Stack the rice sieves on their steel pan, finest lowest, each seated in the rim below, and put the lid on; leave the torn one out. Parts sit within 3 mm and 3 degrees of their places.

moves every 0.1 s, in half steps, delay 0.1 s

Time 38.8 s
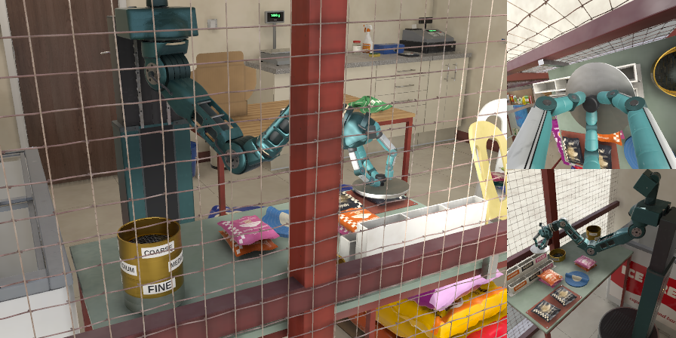C519 R570602532545588485417547529021t500481652i516509652m483510652e491602579

R406496432500514503500
R404494435500514503500
R403494439502514501500
R399494444502514501500
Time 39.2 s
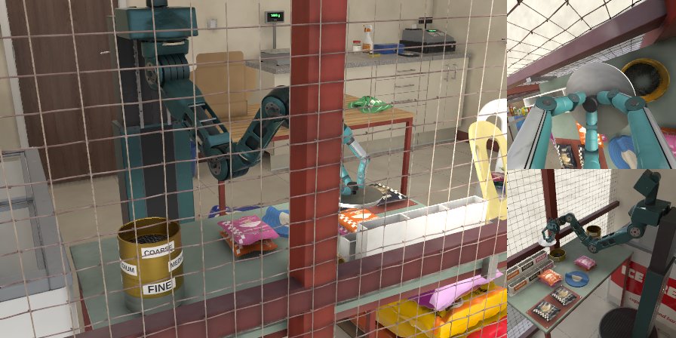C519 R550601518543588481420547537021t500481652i516509652m483510652e481604572

R396494447500514503500
R394494453500514503500
R393494457500514503500
R392494462502514501500
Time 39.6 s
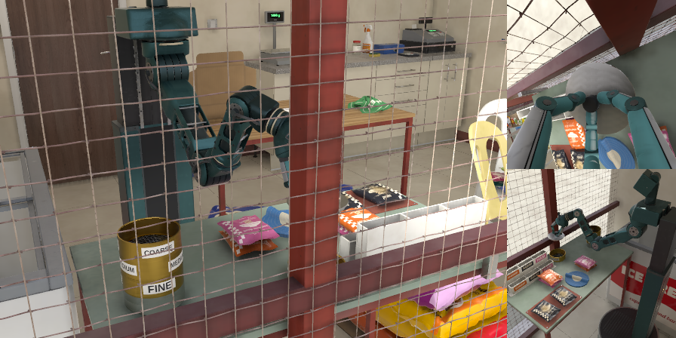C519 R529600507540589478423546545021t500481652i516509652m483510652e471606566

R391494466500514500500
R387494471502516501500
R386494475500516503500
R385492479500516503500
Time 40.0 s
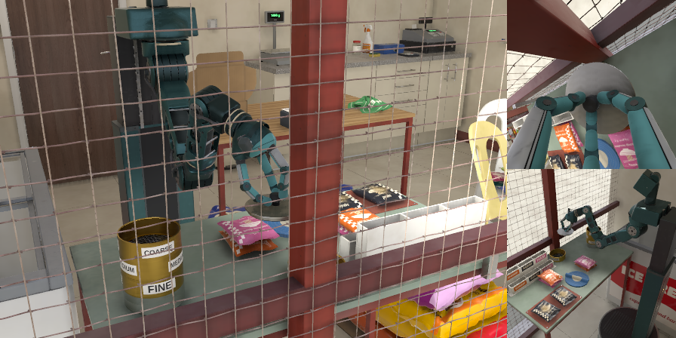C519 R507599499537589474428545553021t500481652i516509652m483510652e459607562

R386494485500516503500
R385494489502516501500
R386494495502514501500
R385494502500516503500
